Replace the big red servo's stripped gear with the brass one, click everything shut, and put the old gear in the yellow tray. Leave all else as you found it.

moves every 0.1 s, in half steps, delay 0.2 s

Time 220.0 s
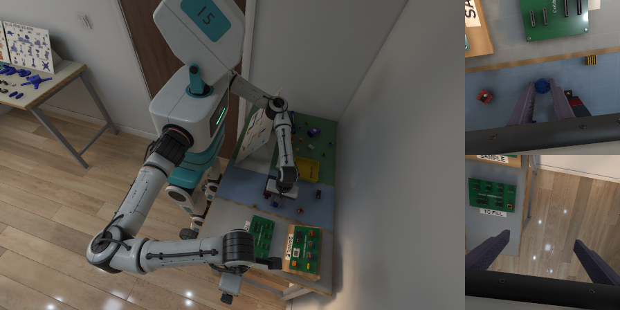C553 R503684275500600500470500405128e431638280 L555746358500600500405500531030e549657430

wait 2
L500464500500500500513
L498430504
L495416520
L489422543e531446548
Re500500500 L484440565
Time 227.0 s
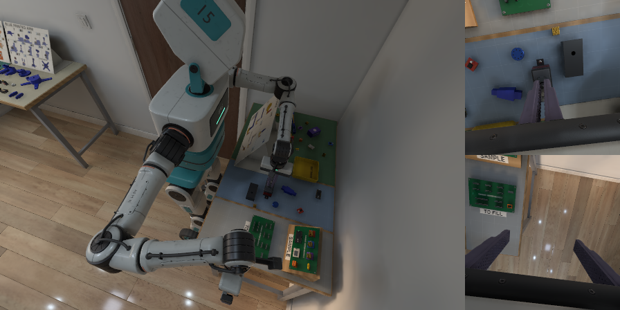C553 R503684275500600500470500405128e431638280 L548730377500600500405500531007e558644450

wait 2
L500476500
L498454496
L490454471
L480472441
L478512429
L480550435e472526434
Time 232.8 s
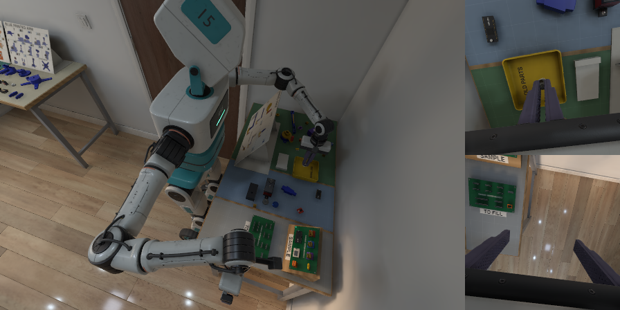C553 R503684275500600500470500405128e432639280 L599732410499600500405499531008e561647473

hold
L500504500
L500526500
L500548500
L500550500
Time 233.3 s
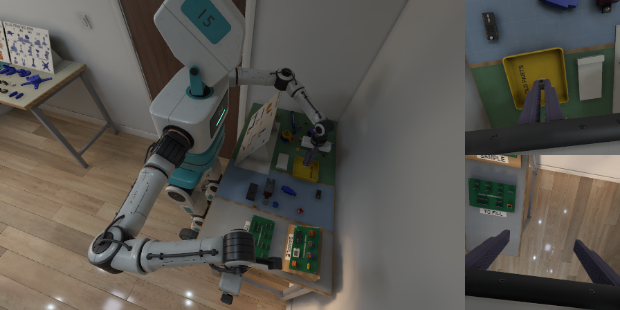C553 R503684275500600500470500405128e432639280 L599733410500600500405500531008e561648473

L500538500
L500520498
hold
hold
hold
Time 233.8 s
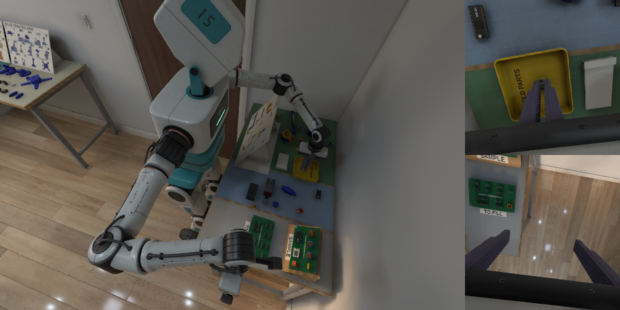C553 R503684275500600500470500405128e432639280 L599743410500600500405500531008e561654471

L500500502500500500513
hold
L500500500
hold
hold
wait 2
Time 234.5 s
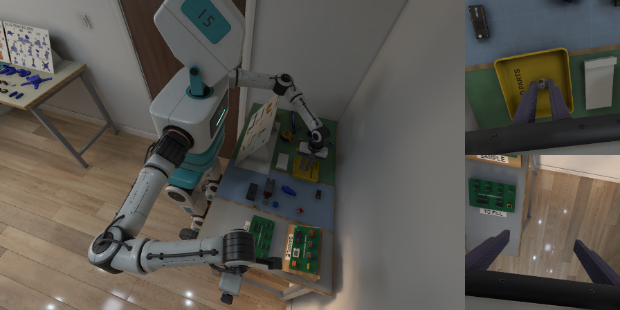C553 R503684275500600500470500405128e432639280 L599743410500600500405500531021e561654471

hold
L500460500500500500515
L500420502e503452516
L501398514
L500404534
L504426564
L505454590
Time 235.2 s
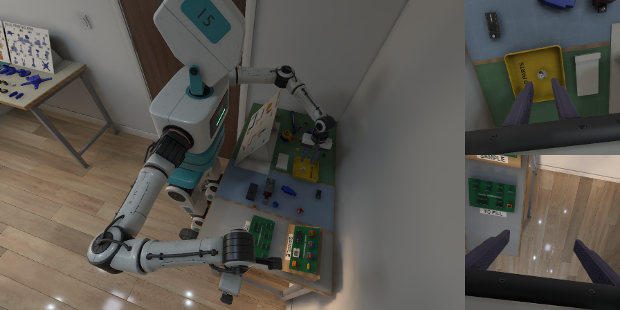C553 R503684275500600500470500405128e432639280 L599726412500600500405500531036e561646475

L504478604e479484589
L505492610e475486586
L505496610
L507496610
L507496610
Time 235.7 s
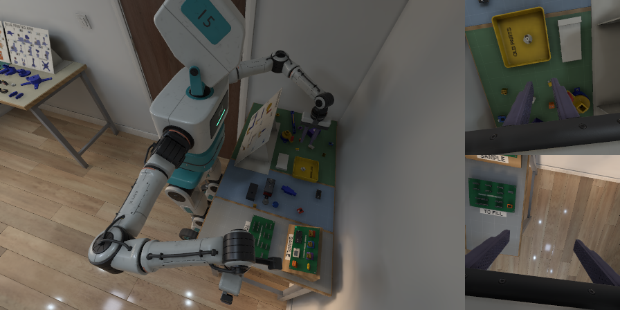C553 R503684275500600500470500405128e432639280 L601717441500600500405500531036e555639501

L505498612
L505498612
L505500610e459500557
L505502610e457498553
L505502610e459500547
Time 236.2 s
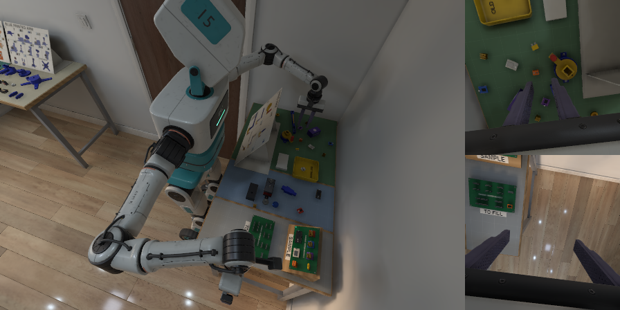C553 R503684275500600500470500405128e432639280 L602716469500600500405500531036e546641516

L505506612
L505506610
L502506602
L501506590
L501504554
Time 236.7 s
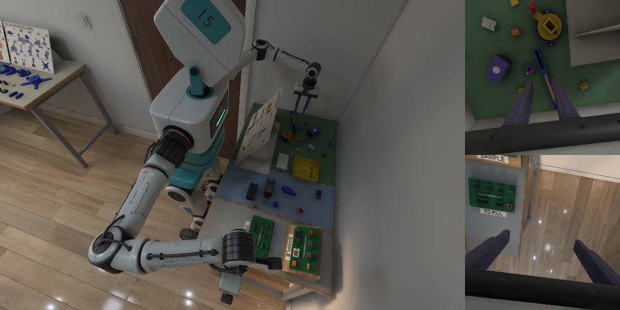C553 R503684275500600500470500405128e432639280 L603717501500600500405500531036e534642530

L501500518
hold
hold
hold
hold
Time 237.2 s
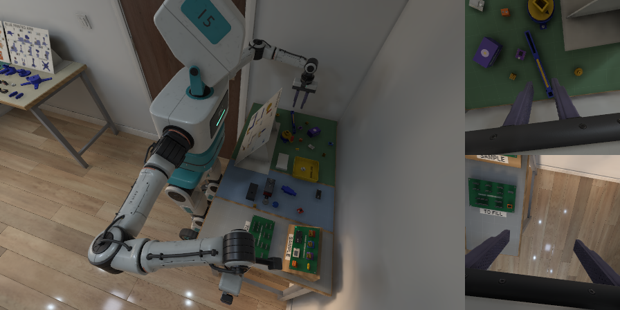C553 R503684275500600500470500405128e432639280 L603718508500600500405500531036e532642531

L483512509500516500500
L463522518500532500500
L453528523500536500500
L455528523500536500500
L455528523500536500500
L455526523500536500500
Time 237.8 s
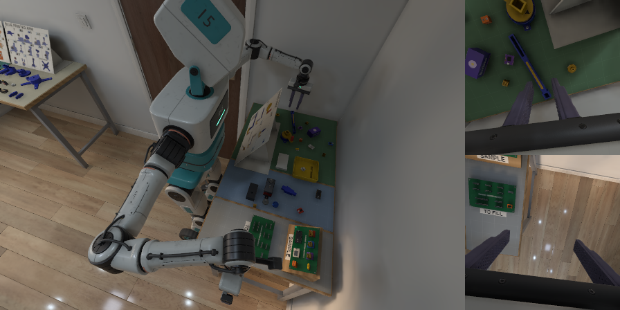C553 R503684275500600500470500405128e432639280 L596721511500600500412500548036e526644536

L455528523500536500500
L457532521498534500500
L459542520498526500500
L461546520500516500500
L475532514500508500500
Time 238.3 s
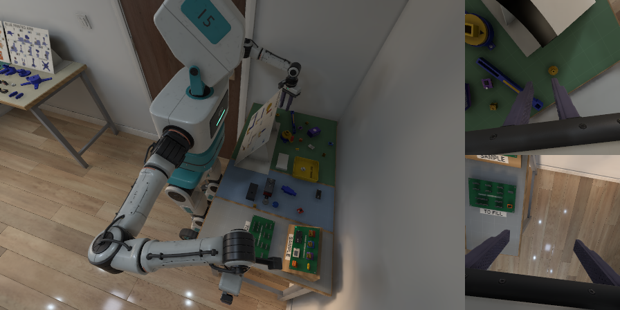C553 R503684275500600500470500405128e432639280 L584729517500600500433500574036e515646542

L492510504500502500500
hold
hold
hold
L500516500500500500485
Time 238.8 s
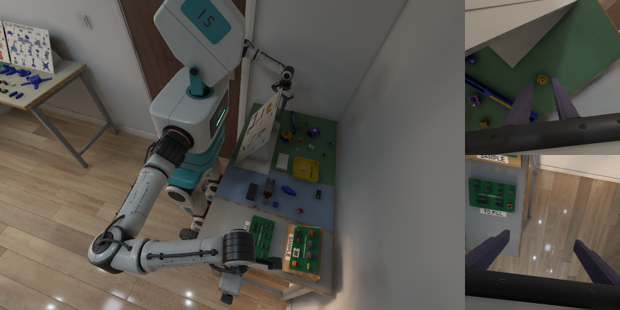C553 R503684275500600500470500405128e432639280 L579736520500600500439500579036e511646543

L500532500
L500536500
L500530500
L500518500
hold
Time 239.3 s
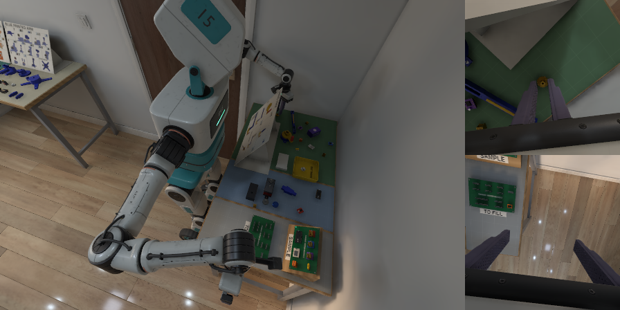C553 R503684275500600500470500405128e432639280 L579742520500600500439500579021e513647542

hold
hold
L500500500500500500479
hold
hold
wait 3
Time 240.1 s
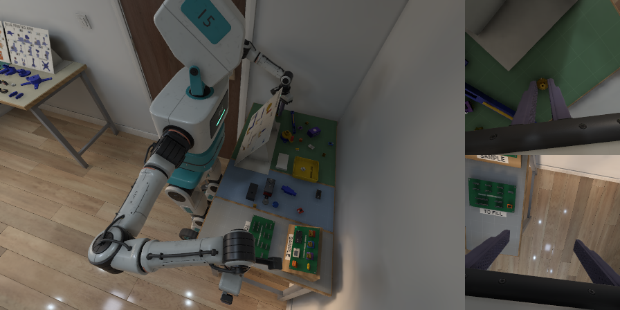C553 R503684275500600500470500405128e432639280 L579743520500600500439500579021e513647542

hold
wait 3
L504462498
L512426495
L537418486
L565432474
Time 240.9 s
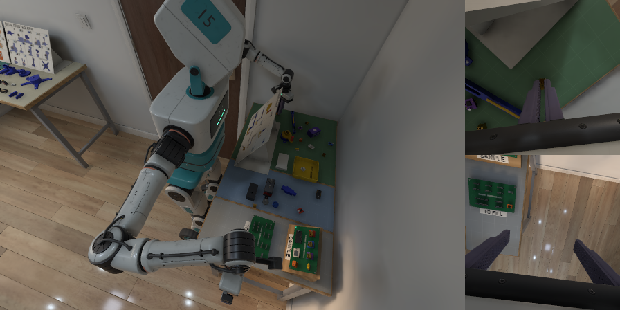C553 R503684275500600500470500405128e432639280 L580736520501600500439501579008e512646543

Re500500502 L582442467e574486464
L584448461
L573450448502496500500
L556458431500492500500
L529470414500482498500
